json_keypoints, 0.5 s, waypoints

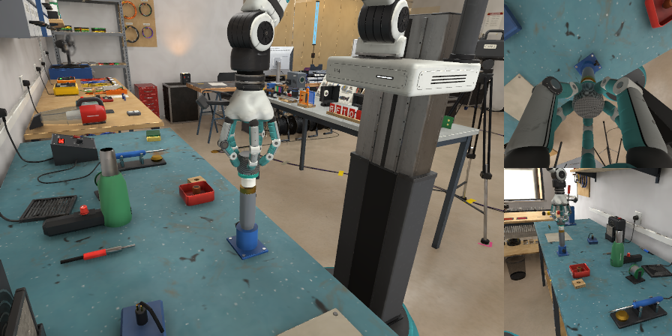R 579 160 228, 0 0 -100, -100 -4 0, 44, tips 0 -29 146, 28 -9 146, 18 25 146, -17 24 146, -28 -9 146. Camera 878 736 468, -44 -82 -37, -89 46 2
{"arm": {"points": [579.4, 160.2, 348.2, 611.2, 161.2, 228.2, 547.4, 159.0, 228.3], "thumb": [0.0, -29.1, 146.3], "index": [28.3, -9.3, 145.9], "middle": [18.2, 25.0, 145.9], "ring": [-17.5, 24.0, 146.4], "little": [-28.2, -9.3, 146.1]}}

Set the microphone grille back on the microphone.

{"arm": {"points": [579.7, 159.8, 323.1, 604.4, 160.6, 203.1, 554.9, 158.8, 203.2], "thumb": [0.0, -19.9, 142.5], "index": [14.1, -4.5, 139.7], "middle": [9.8, 12.8, 139.7], "ring": [-8.3, 11.1, 140.2], "little": [-13.3, -5.9, 139.1]}}
